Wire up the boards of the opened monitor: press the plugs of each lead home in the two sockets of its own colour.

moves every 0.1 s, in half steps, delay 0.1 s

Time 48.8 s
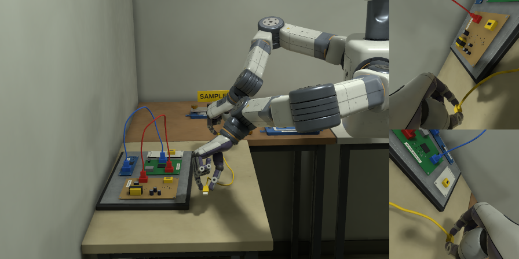C518 R518649711504592538400501508004t515533624i516560625m507545564r490542557l478541552e569572764 L505649594493592462599502488003t514466624i515439625m507456565r490457557l478459552e563580534

R452486496460498503500i501494499m500500501r500500501 L466484543540500497500
R452492496462498503500t502506499 L466492545540498499500
R452498496462496503500t502508498i501492498m500500499r500501500 L464500547538498499500
R450500496461496505500t502509498i501490497r500501499l501501499 L464500547538498499500
R450500494459498505500t501511497i501489496r500501498e513526515 L464500549540500497500t502494499r500500501
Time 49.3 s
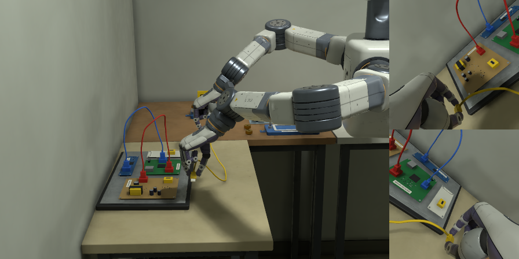C518 R504644708500600501400500506004t515534624i516560625m507545565r490542558l478541552e577576772 L496644608496600500599504491003t514466624i515439625m507456565r490457557l478459552e563581534

R450502494460498503500t501512496i502488496e507520509 L466502547540500497500t502493498i501508497
R450500494462498503500t501513496i502487496 L466502545538500499500t502491498i502510497m500500499r500500499l500500499
R450504496462498503500m500500499 L466502545538498499500t501489497i502510497
R452504494461498505500t501511497i502489497 L464502547538498499500t501490498i501509498m500499498
R452506496461498505500t501512496i502488495 L466508547538498497500t501492498i501507498e483518517
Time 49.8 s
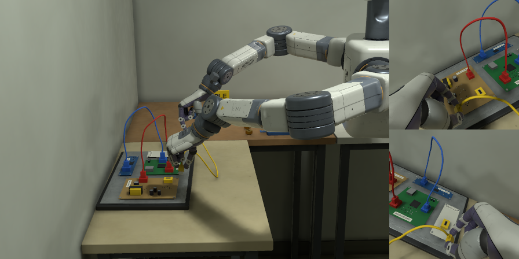C518 R493644706498595470400499504004t515534624i516560625m507545564r490543556l479542551e578582774 L488644620498595530600504492003t515466624i516440625m507456565r490458558l478459552e560585537

R454514494464498503500t501513496i502487495 L468516546538500499500t501494498i501506498
R456524494466498503500t501511497i501489496 L471526540534500499500t501493498i501508498
R464538495470498504500t501510497i501491497 L475538534530498498500t501491497i501510497
R470542498476500504500t501508498i501492498 L480540528526498498500t501492498i501508498r500499499
R480534498482500503500t502510497i502491497 L486534519518500499500t501493498i501507498m500501501
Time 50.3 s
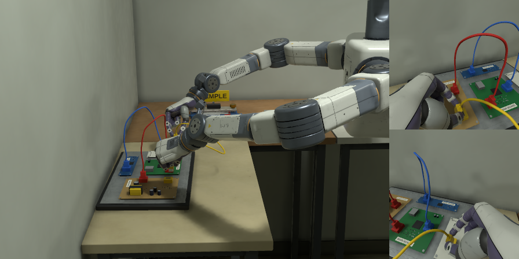C518 R481647703496581441400497502004t515534624i516560625m507545563r490543556l479542551e576594772 L480647633500581559600504494004t515466624i516439626m507455563r490458557l478459551e555592541

R488522497488500501500t501506499i501495499 L491522511510500501500t501494498i501506498r500500501
Rm500500501 Lm500501502l501500501
Rm500500502r500499501l500500501 L500504502502498500500
R500498500
hold
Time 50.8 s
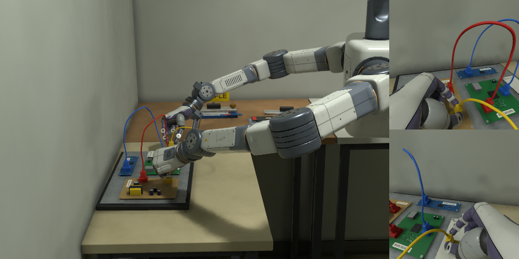C518 R477653702495573432400496503004t515534624i516561626m507544563r490543556l479542551e576602770 L477653637500573568600504496003t515466624i516439625m507456565r490457557l478459552e554597544

hold
hold
hold
hold
hold
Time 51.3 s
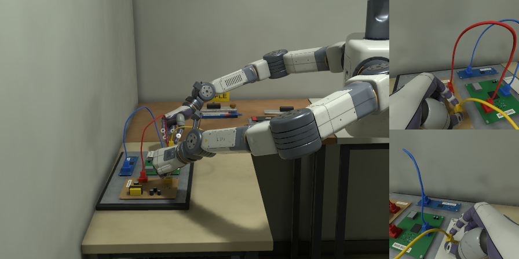C518 R477653703495574432400496503004t515534625i516561626m507545564r490542557l478542552e576602770 L477653637500573568600504496003t515466624i516439625m507456565r490457558l478459552e554597544

hold
R500502500498500498500 L498502498
R498504502494500498500 L498502498500500498500
R498508502492502495500 L498506500502500498500
R498512502491502493500 L498508500502500498500
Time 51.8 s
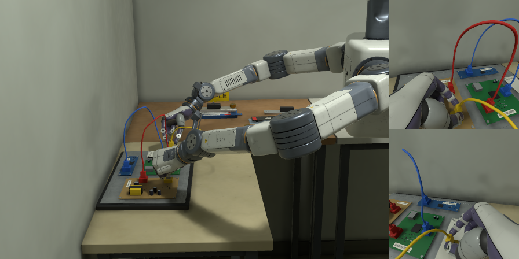C518 R477653703496573432400497503004t515534625i516561626m507545564r490542557l478542552e576603770 L477654637500573568600504496003t515466624i516439625m507456565r490457558l479459552e554597544

R498512500 L500512500
R498512500 L500510500500500498500
R500512500500502500500 L500510500
R500512500t501507498i501492498 L500510500t501493498i501507498
Rt500508497i501491497m500500499 Lt501491498i501508498m500499500
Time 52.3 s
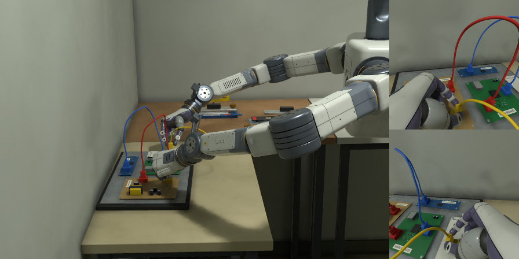C518 R476655703497569428400500504004t516534625i516561626m507545564r490542557l478542552e576606769 L477655637501572569600503496003t515467624i516440625m507456565r490457558l478459552e554598544

R500510500t500510496i501490496r500501499l500500499 Lt501489497i501509497m500499499r500500499l500500499
Rt500511496i501489496 L498508500t501488497i502510497
Rt500513496i502488496 Lt501487496i502512496m500500498
Rm500501499 Lt501485495i502513496r500499499
Rt501517494i503484494 Lt501482494i502516494
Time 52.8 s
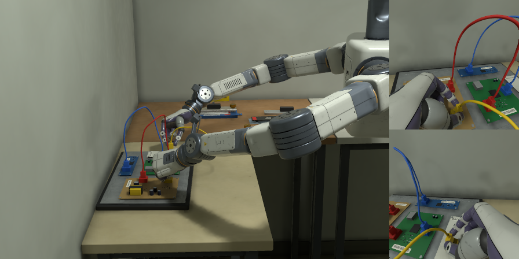C518 R476655703496569428400499505004t516534624i516560625m507545564r490543557l478542551e576607769 L477655637501572569600503496004t516467624i516440625m507455564r490458557l478459551e554598544

R500512498500498500500t502526489i505474488m499500500 L498512500498502500500t503472488i504525488m499500501
R500518498500496502500t502531486i505470485 L500518500498502502500t503468485i505530485m499500501
R500522500500496502500 L500522502498504502500t503467485
R500526498500496502500i506470485 L498526502496504502500m500500499
R500528496502496500500m501500499 L498528502496504502500
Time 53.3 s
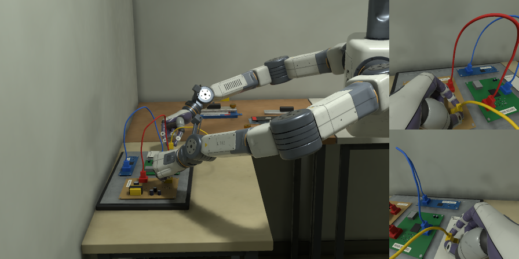C518 R477656703496569428400497503002t517535624i516559625m506545563r490543556l478542551e577609769 L477656637500572569600505495002t516466624i517441625m506455564r490457556l478459551e554598544

R498530496502496500500r499500499 L498532504
R498532496 L496534504498502498500
R498534496 L496534504
R496528500 L494534500
R498528502 L494536496
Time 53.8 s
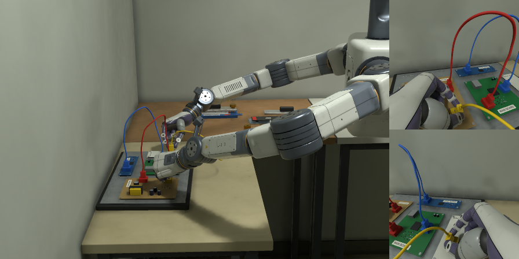C518 R477657703495569427400495501002t517535624i516559625m507545562r490543556l478542551e577611768 L477656637500572569599507492003t516467625i517443624m506455563r490457556l478459551e553598545

R498528500
L496536498
R500528496 L498536502
R501530492 L498536506
R501530492t499529486i506469484
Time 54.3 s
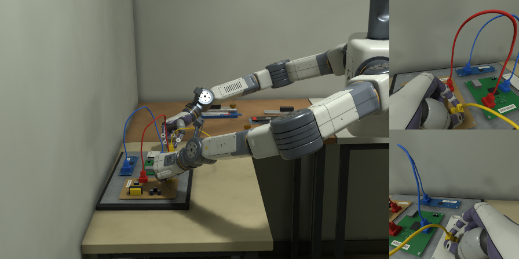C518 R477658703496568427400495501002t518535623i516559625m507545562r489543556l478542551e577612768 L477657637500572569599508492003t516467625i517443624m506455563r490457556l478459551e554599545

Rt501530486i506470485 L498534504
R502530496 L496532500
R500530498 L496532496
hold
R500530496 L496532500
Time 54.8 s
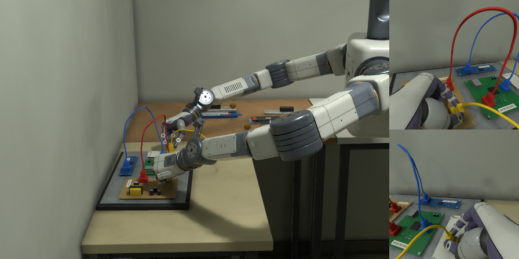C518 R477658703495568427400495501002t518536623i516560625m507545562r489543556l478542551e577612768 L477657637500572569599507492003t517467625i517443624m506455563r490457556l478459551e554599545

hold
hold
hold
hold
hold
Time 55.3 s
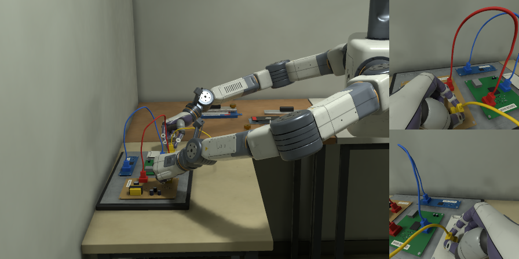C518 R477658703495568427400495501002t518536623i516560625m507545562r489543556l478542551e577612768 L477658637500572569599507492003t517467625i517443624m506455563r490457556l478459551e553599545

hold
hold
hold
L496524502497500486500t503465483i505529484
L492516499498500478500t503464483i505530484
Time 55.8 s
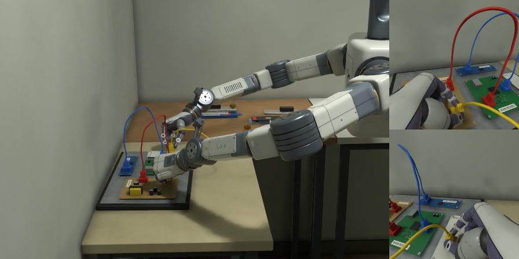C518 R477658703495568427400495501002t518536623i516560625m507545562r489543556l478542551e577612768 L477658637500572569599507492003t517467625i517443624m506455563r490457556l478459551e553599545

L488516499500500472500t503464482
R500530496 L490520499500500474500
L496522502499502482500
L500526504
L500528506
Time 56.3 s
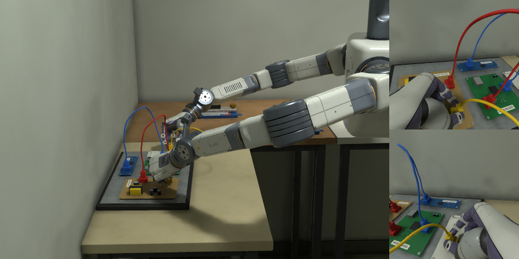C518 R477658703496568427400495501002t519535623i516559625m507545562r489543556l478542551e577612768 L476657637512571570599491493002t517466624i516442624m506455563r490457556l478459551e550593548

L502528504498500496500
L500524498
L500524494
L498522494
L498522498
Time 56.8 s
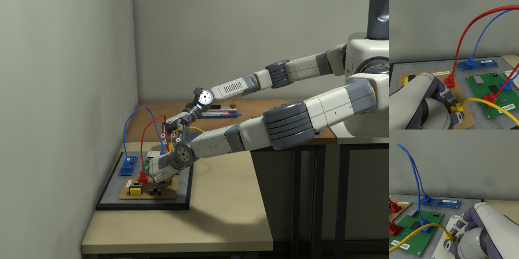C518 R477658703496568427400495501002t519535623i516559625m507545562r489543556l478542551e577612768 L476658637513570570599490492002t517466624i516442625m506455563r490457556l478459551e550594548

L496524502
L496524506t502465483i506532482
L498524506
hold
L500524500
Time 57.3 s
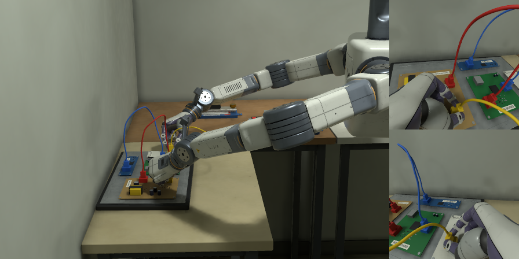C518 R477658703495568427400495501002t519536623i516560625m507545562r489543556l478542551e577612768 L476658637513570570599490492003t517467624i517443624m506455562r490457556l478459551e550594549

L500524496
L502524496
hold
L500526500
L500526502
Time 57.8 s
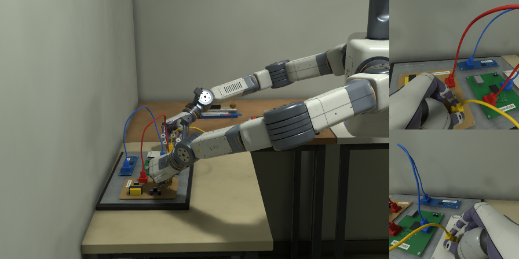C518 R477658703496568427400495501002t519535623i516559625m507545562r489543556l478542551e577612768 L476658637513570570599490492003t517467624i517442624m506455562r490457556l478459551e550595548

L500528502
hold
hold
R500526496 L498524502
R500520496e496494500 L500518502
R500512496 L500510502
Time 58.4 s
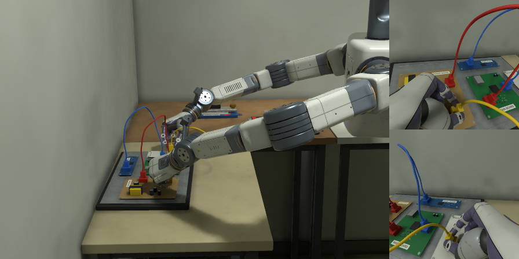C518 R477658703496568427400495501002t519536623i516560625m507545562r489543556l478542551e577612768 L476658637513570570599490492003t517467624i517443624m506455562r490457556l478459551e550595548

R500506496 L500502500
R500500496 L500498500
R500498496 L500494500
R500498496 Lt501471488i504525488r500500499l500499499
Lt501480493i503518493m500499499
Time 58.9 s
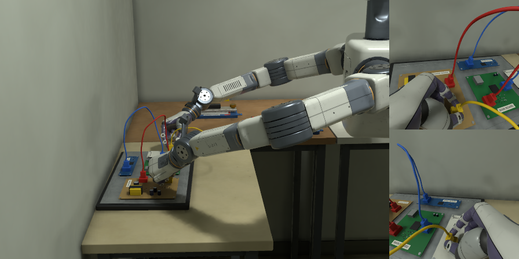C518 R477657703497569428400496501002t517535624i516560625m507545562r489543556l478542551e577609769 L476658637514571569599488492003t515467624i517442624m506455562r490457556l478459551e550593548

hold
Lt502476491i503522490
Lt502471488i502527487m500500501
R502506498 L500502502t503468485i503530484
R502512498t502523490i504477490 L500508500t502474489i503524488
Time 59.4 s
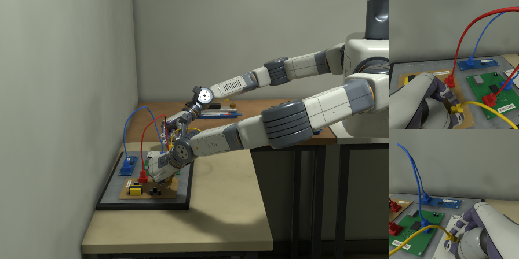C518 R477657703497569428400497501002t517535623i516560625m507545562r489543556l478542551e577609769 L476658637514571569599488492004t515467624i517442625m506454562r490457556l478458550e550593548

Rt500508498i501492498 Lt501491497i501508497m500500499
Rt500499500i499501500 L500508500t501501500i501498500
Rt498496500i497502499 L500508500t500503500i501496500
R500510496t499495500i499504500 Lt500505500i501495500
Rt498491500i499506500m500499505r500498504l501498504 Lt499507500i499491501m500501505r500502504l500500503
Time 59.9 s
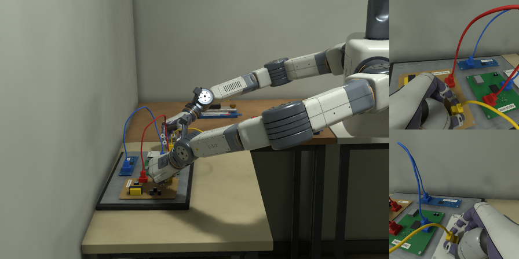C518 R477658703497569428400496501005t518534624i516563625m507545562r489543556l478542551e577610768 L476658637514571569599488492007t516469625i517440625m506455561r490457555l478458550e550594548

Rt498493500i499507500m500499506r500499504l500499503 Lt499505500i498493501l500501504
Rt498496501i499503500m499500506r500498507l501498506 Lt500502500m500503508r500502507l501503506
R500498502m499500504l500500503 L500498498m500501508l500502503
R499492508r500500504l500500503 L498494494i499500500m500500506l501502504
R501484516i500499500m500500502r500500502l500500502 L497486486m500499504r500500502l501501503
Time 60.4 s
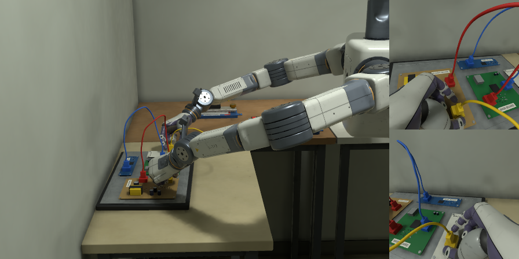C518 R477659703497569428400497501016t515526625i515569625m506544569r490540563l478540557e577610768 L476659637514571569599488492015t515475624i516432626m506457571r490459563l478460556e550594548

R504472530m500500502r500500502 L498470472r500500502
R511460541t500498500i500501500m500500502 L503456460t500502500i500498500m500500502r500500502l500500502
R522448550m500500502r500500502l501500501 L516446451r500500502
R534440551t500495500i500504500m500500502 L530442450t500505500i500495500
R544438552m500500502e548462548 L544440449e550468448
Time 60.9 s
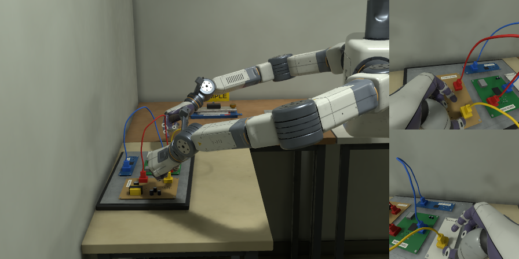C518 R479651711497569428400497501017t515524625i515570625m506543571r490541565l478539558e581607773 L477651629514571569599488492017t515476624i515430626m506457574r490459565l479461559e555591542

R552440552t500495500i500504500m500500502e554460549 L554440450t500505500i500495500e559468447
R554444549t500496500i500504500 L556444456t500504500
R549448542t500496500i500504500 L549450460t500504500i500497500
R536462531 L537464471
R520476520 L522478482
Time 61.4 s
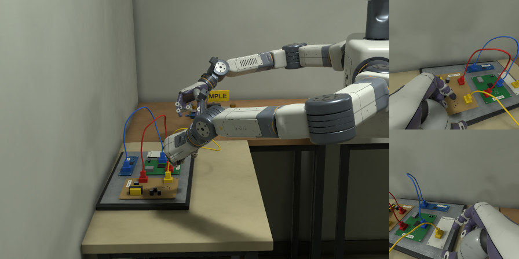C518 R492634724496569428400496501027t515518625i515576625m506543574r490541566l479540559e595598785 L490635616513571569599489493027t515483624i515424626m506457575r490459566l478461560e569585529

R509492509 L509490493
hold
L500500500
hold
hold
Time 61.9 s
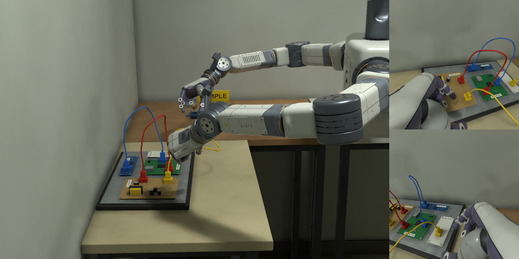C518 R494632726497569428400496501028t515517625i515577625m506543574r490541566l479540559e598596787 L492633615514571569599488492028t515483624i515423626m506457575r490459566l478461560e573584526

hold
hold
hold
hold
hold
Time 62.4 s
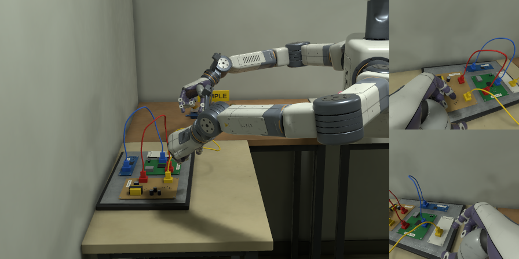C518 R494633726497569428400496501028t515517625i515577625m506543574r490541566l479540559e598596787 L492633615514571569599488492028t515483624i515423626m506457575r490459566l478461560e573584526

done
